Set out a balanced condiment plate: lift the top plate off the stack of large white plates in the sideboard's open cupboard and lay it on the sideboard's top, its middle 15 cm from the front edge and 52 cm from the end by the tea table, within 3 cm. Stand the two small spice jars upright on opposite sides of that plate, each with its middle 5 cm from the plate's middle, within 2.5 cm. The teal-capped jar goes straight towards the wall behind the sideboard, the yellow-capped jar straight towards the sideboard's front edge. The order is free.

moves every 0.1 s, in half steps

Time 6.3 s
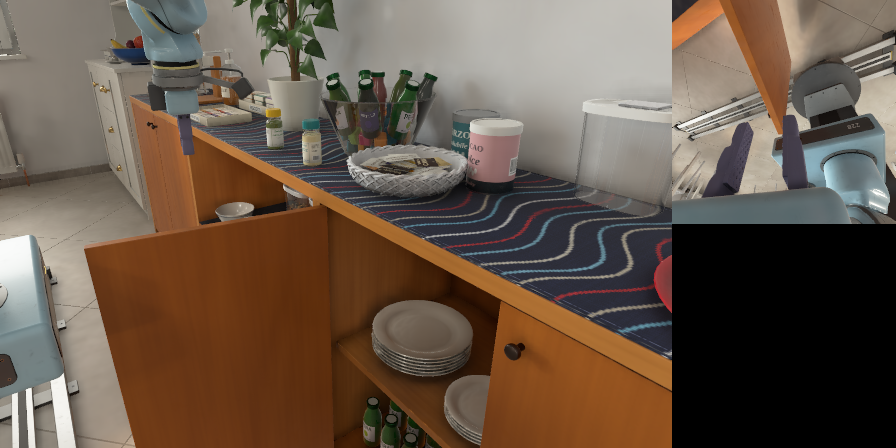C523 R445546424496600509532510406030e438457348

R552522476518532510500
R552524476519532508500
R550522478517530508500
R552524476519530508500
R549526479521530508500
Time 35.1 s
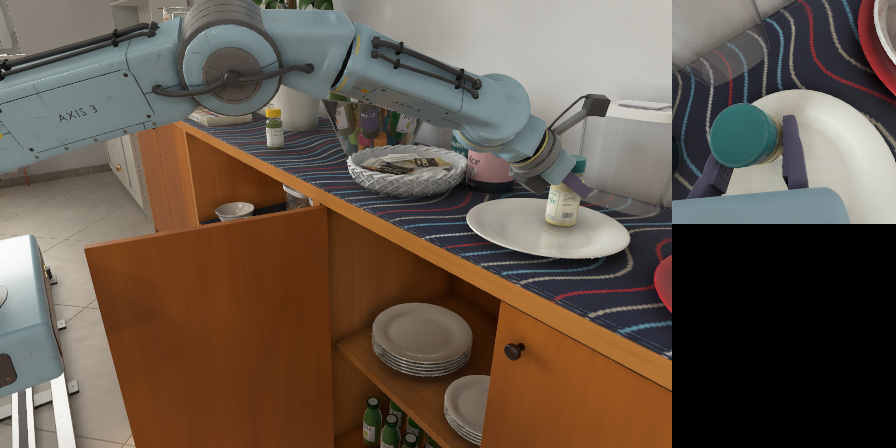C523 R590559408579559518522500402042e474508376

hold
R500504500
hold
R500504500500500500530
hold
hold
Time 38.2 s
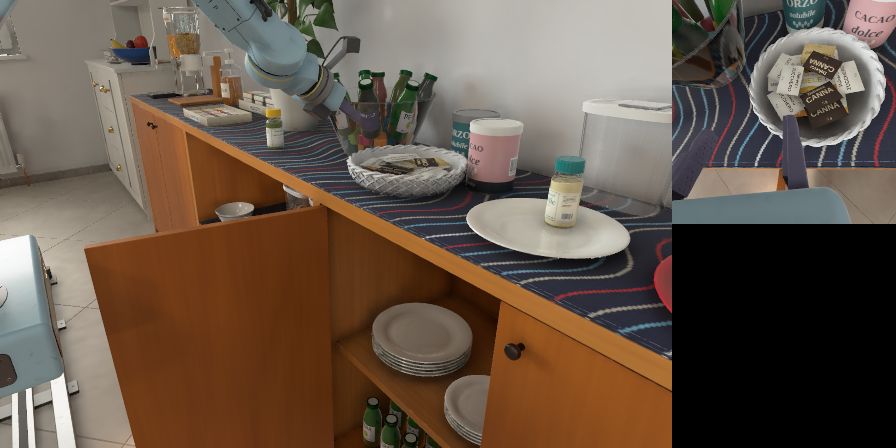C523 R508540468562557553565501424072e425457409

R434504593500484498500e472504537
R436504595500482498500e475508540
R437506595500482500500e477512540
R439508596500482500500
R439508598502482500500
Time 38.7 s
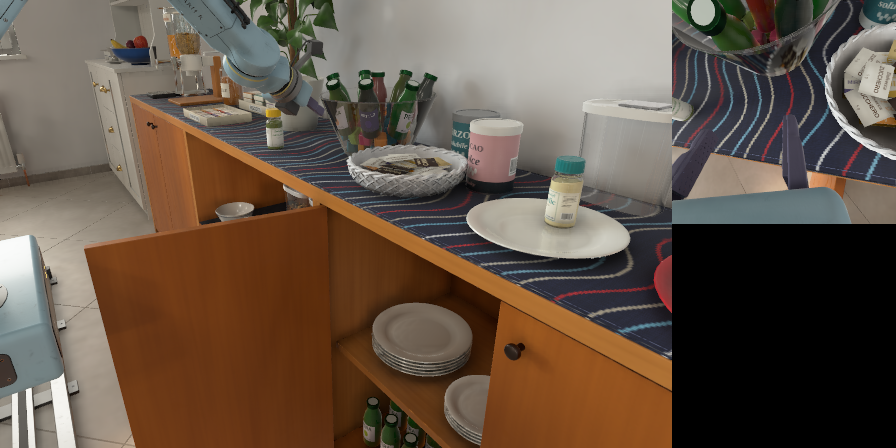C523 R491542495553557563577500436072e418459420

R440506594502484500500
R440508594500484500500
R440508594500482498500
R439508596500482498500
R439506596502482500500
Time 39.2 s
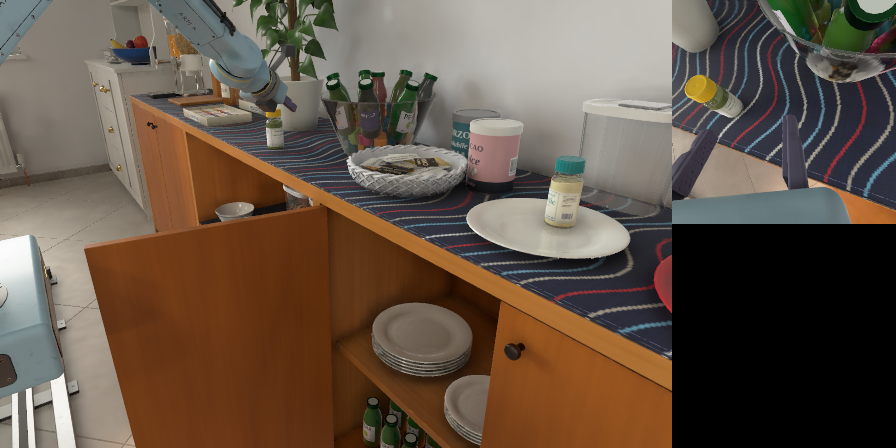C523 R474544521542556571586500449072e414466431

R443506590502482500500
R451506578500486498500
R461504559500490498500
R474502538500492500500
R490502518
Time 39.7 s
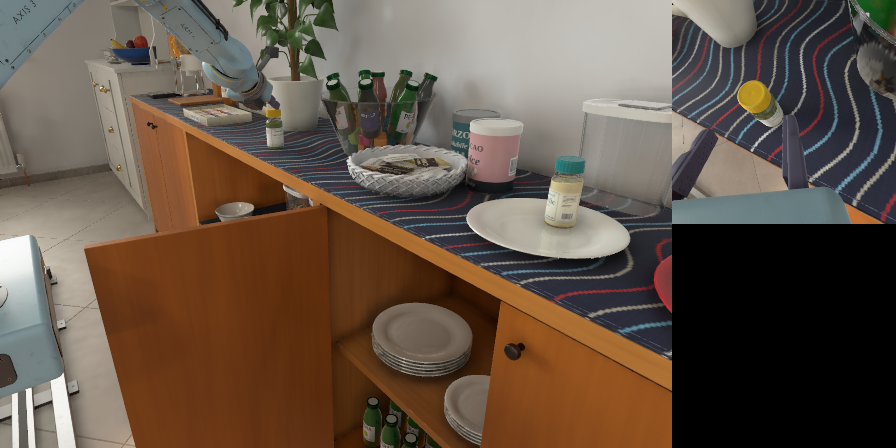C523 R464545537535556575591500458072e413473439

R497500505
hold
hold
hold
R503512513
R507526526
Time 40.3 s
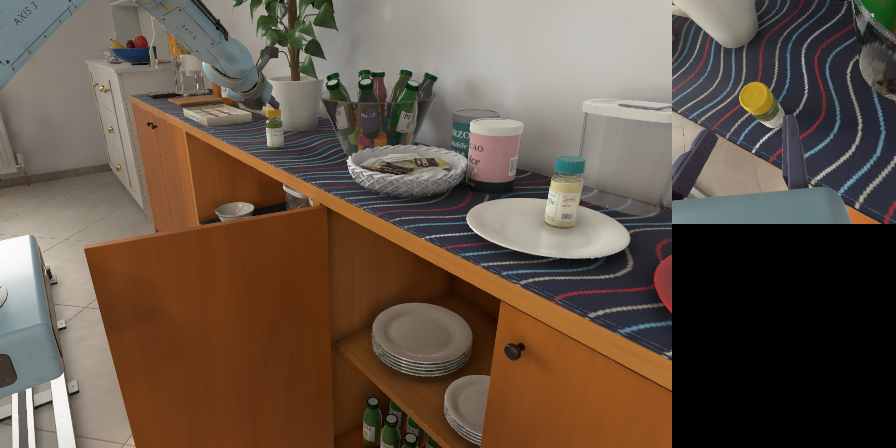C523 R464546539535556575591500458072e414474440

R511544537
R513548544
R512546543
R509538537
R503528527
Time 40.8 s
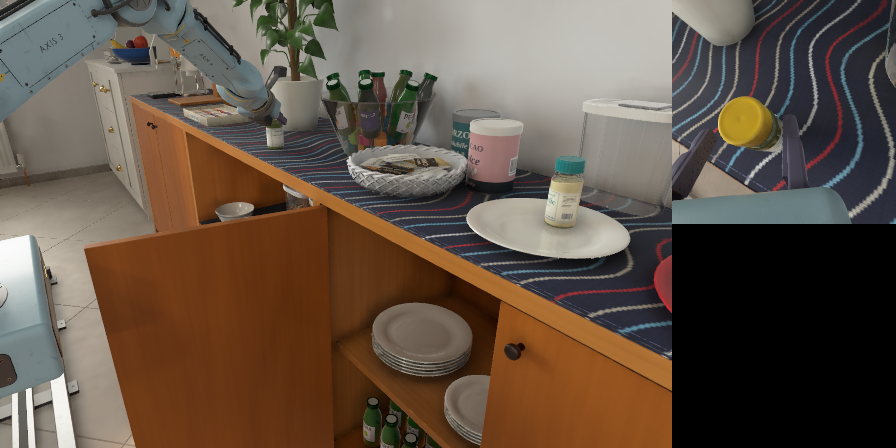C523 R467557550535556575591500458072e417489448

R500522518
R500510510
hold
hold
hold
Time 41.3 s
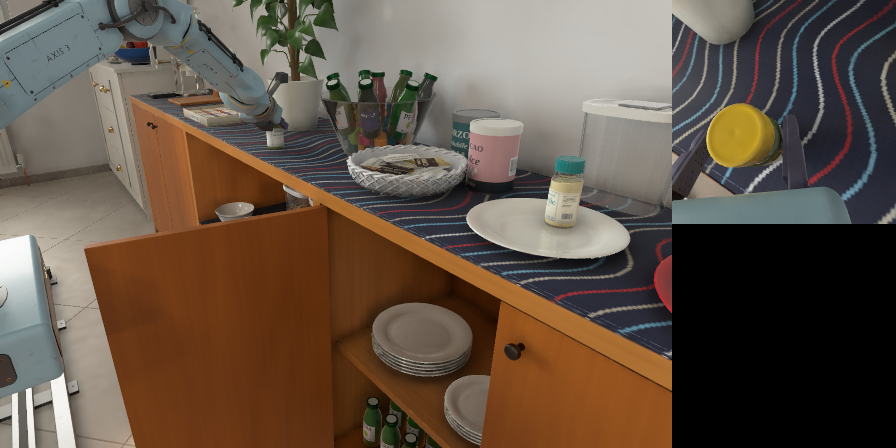C523 R467560552535556575591500458072e418493450

R500500500500498500460
hold
hold
hold
hold
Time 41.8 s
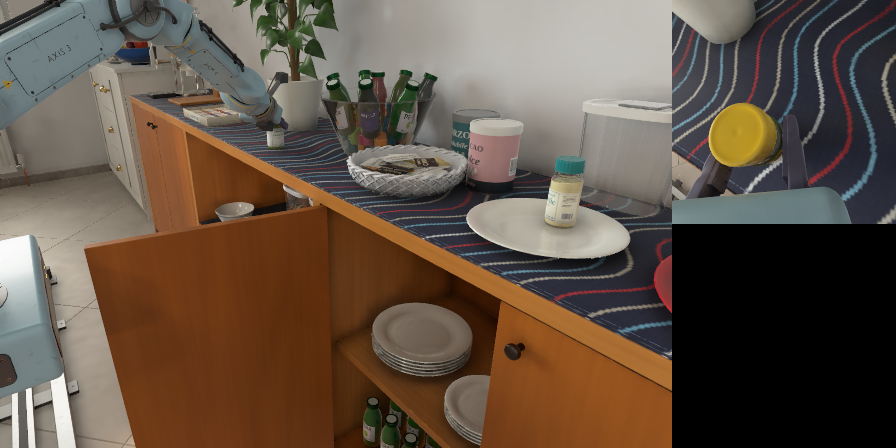C523 R467560552534556576591500459043e419493449

hold
R500496500
R496480497
R495456493
R495430487
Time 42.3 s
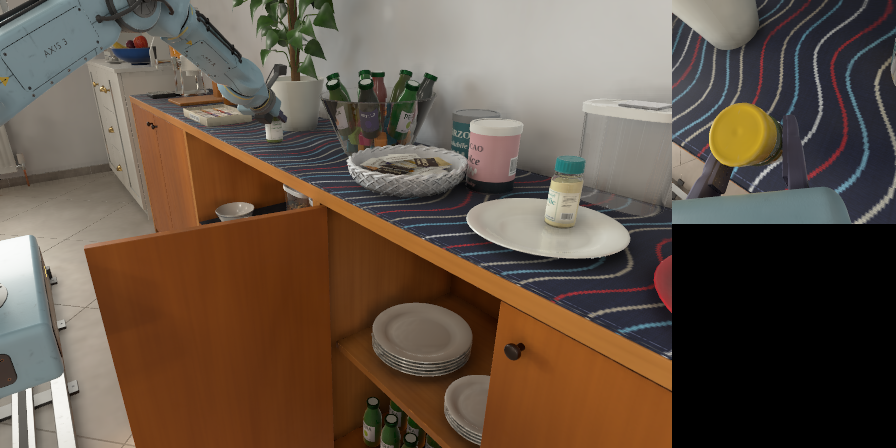C523 R466554551534556576591500459042e418489448

R496418479500502500500
R513422458500506500500
R532442435500508500500
R552470417500512500500
R557490412500514502500
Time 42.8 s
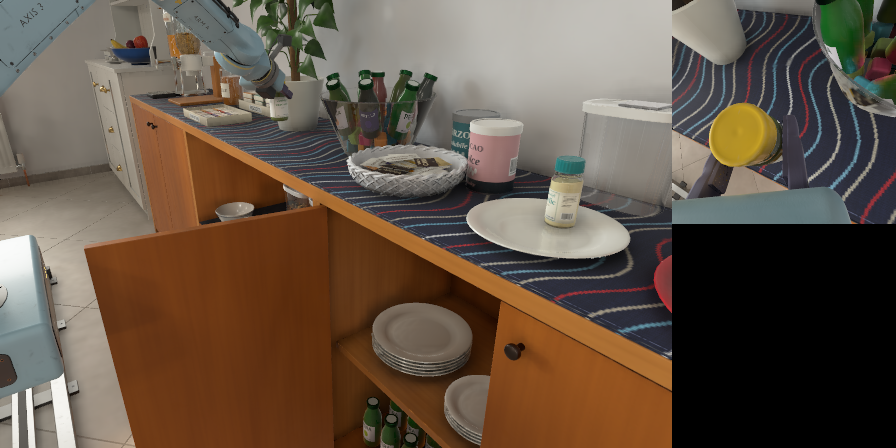C523 R474539535540556573588500452042e418474437

R562500409500514502500
R562500409500514500500
R562500409500514500500
R562500409500514500500
R564500407500514500500
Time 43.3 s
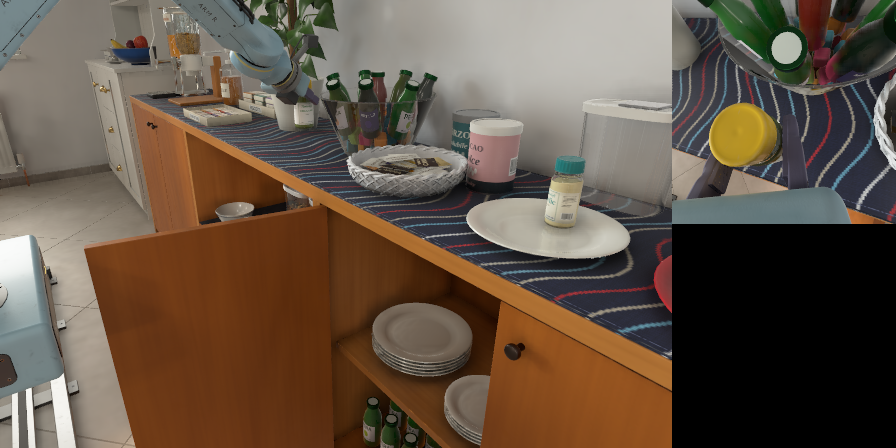C523 R491539510549556567581500441042e420465427

R562500409500514500500
R562500407500514500500
R562500409500514500500e527486457
R560500408500514500500
R562500409500512500500
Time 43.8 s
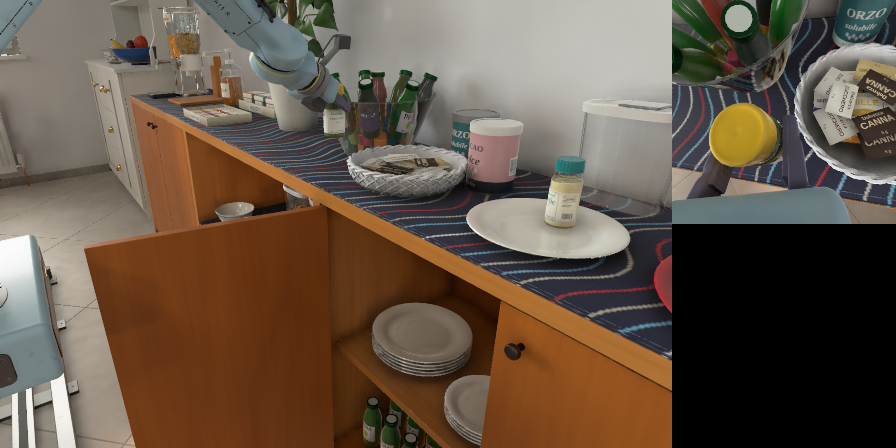C523 R507539485557555560573500431042e426461416

R559498410500512500500
R562500407500514500500
R560500408500514500500
R562500409500516500500
R562500407500516500500
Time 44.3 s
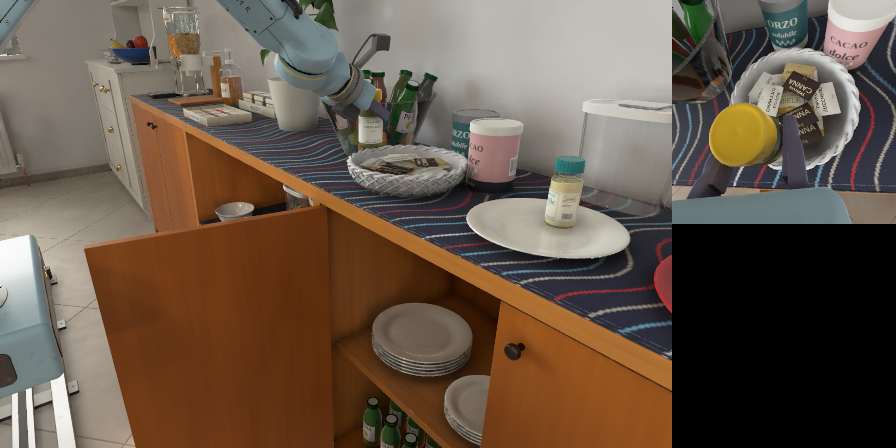C523 R524539459565555552563500422042e434460405

R562502409500516500500
R562502407500518500500e532506455
R562502409500518500500e532508455
R562502409500518500500
R562502409500520500500
